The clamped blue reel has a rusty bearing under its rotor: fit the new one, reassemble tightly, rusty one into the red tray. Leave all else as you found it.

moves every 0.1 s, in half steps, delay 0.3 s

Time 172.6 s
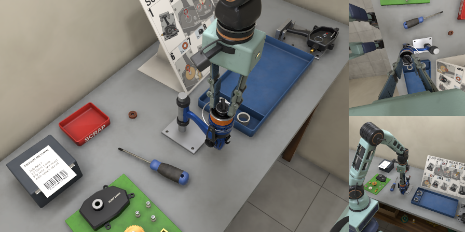C551 R521636368500600500416500555030e561505320

R502506499499606503500
R502506499500608500500
R502506499500608500500
R502506499500610500500
R502506499500610500500
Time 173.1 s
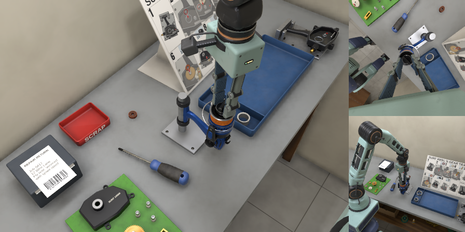C551 R521636368500600500462500593030e558504318

R502506499500608500500
R502506499500610500500
R502506499500608500500
R500506500500608500500
R500506500498610501500
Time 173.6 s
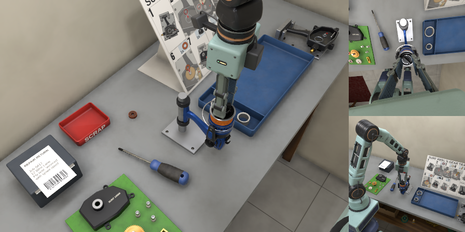C551 R521636368500600500558500581030e553504315

R500506500498610501500
R500506500498608501500
R500506500498610501500
R500506500501610502500
R500504500501608502500e491500497
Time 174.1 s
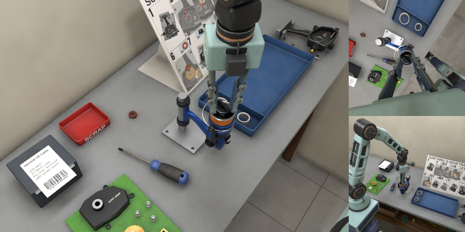C551 R521636368500600500600500496030e548503313

R500504500501610502500
R500504500499610503500
R500504500499608503500
R500504500501608502500
R501504502500610500500
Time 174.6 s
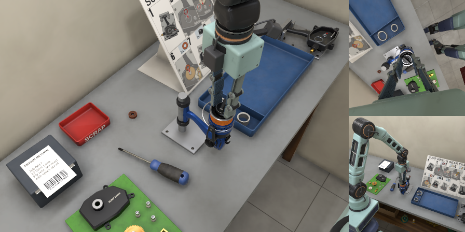C551 R521636368501600500550500413030e545503311

R501504502500610500500
R501504502500600500500
R500504500500564500500
R500504500502526499500
hold
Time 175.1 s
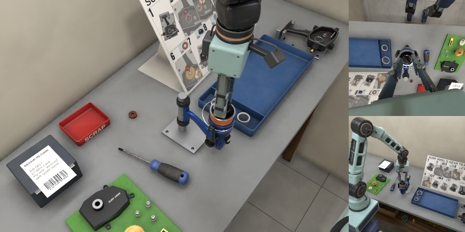C551 R521636368500600500455500411030e540504309

hold
R500500500500500500500
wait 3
R500500500500500500510
hold
hold
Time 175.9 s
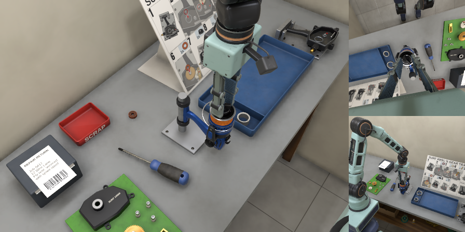C551 R521636368500600500438500422030e538504309

hold
R500500500500496500500
R500502500500462500500
R500504500502418499500
R503502501502394499500
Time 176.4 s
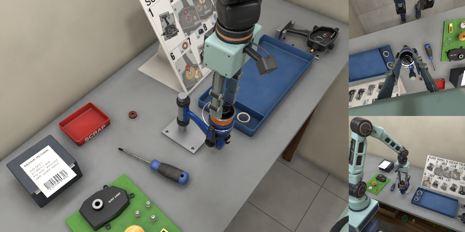C551 R521636368500600500438500421041e538504309

R502500499500390500500
R502500499500390500500
R500500500500390500500
R500500500500388500500
R500500500499390498500
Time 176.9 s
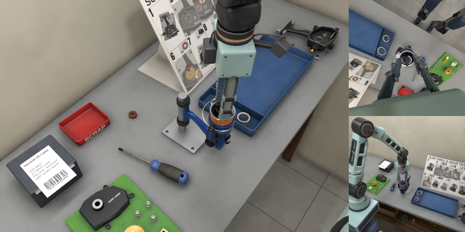C551 R521637368500600500514500401041e542504310

R500500500499390498500
R500500500500388500500
R500500500500388500500
R500500500500390500500
R500500500500388500500
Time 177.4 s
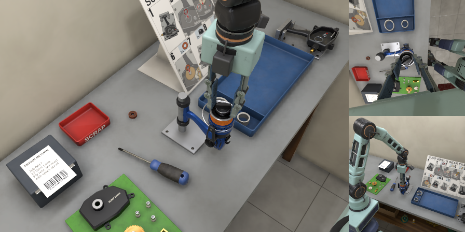C551 R521637368500600500593500462041e546504313

R500500500500388500500
R500500500500388500500
R500500500500390500500
R500500500500390500500
R500500500500388500500
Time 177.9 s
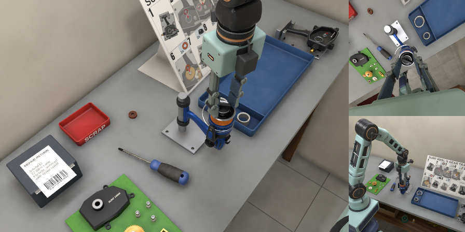C551 R521637368500600500579500561041e550503315

R500500500500388500500
R500500500502388499500
R500500500502390499500
R500500500500388500500
R500500500500388500500
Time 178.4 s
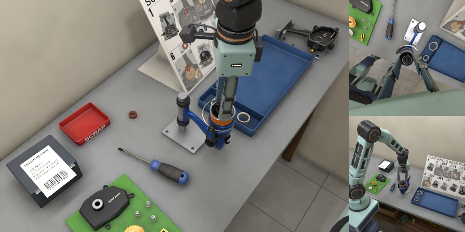C551 R521636368500600500488500599041e555504317

R500500500500388500500e527504515
R500498500500388500500
R501498502500392500500
R500500500500428500500
R500500500500468500500
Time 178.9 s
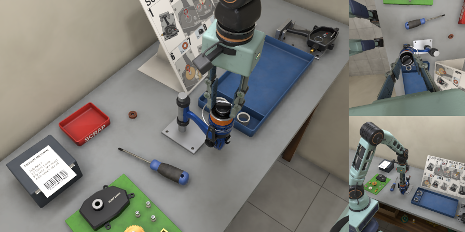C551 R521636368500600500408500539041e560505320

R500500500
R500500500500500500460
R500500500500502500500
hold
hold
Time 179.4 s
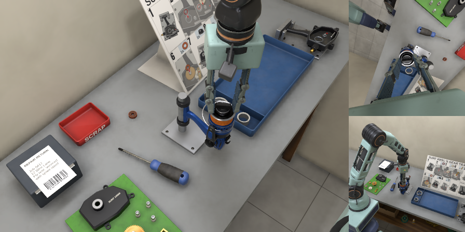C551 R521636368500600500400500496041e564505322

R500500500
hold
R500500500500504500500
R500500500500538500500
R500500500500580500500
